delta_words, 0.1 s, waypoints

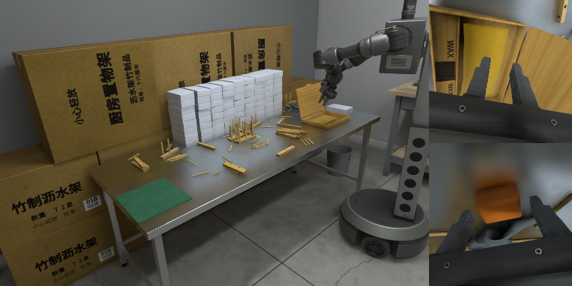R 795 753 2461, -37 91 16, -39 0 -92, 78. L 724 607 2059, -26 89 37, -52 -45 72, 28. Base. Camera 1549, -3 39 92, 100 7 0

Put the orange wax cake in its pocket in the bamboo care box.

R left 1 down 1 tipaway 0 close 38 L down 1 tipaway 0 B500500499
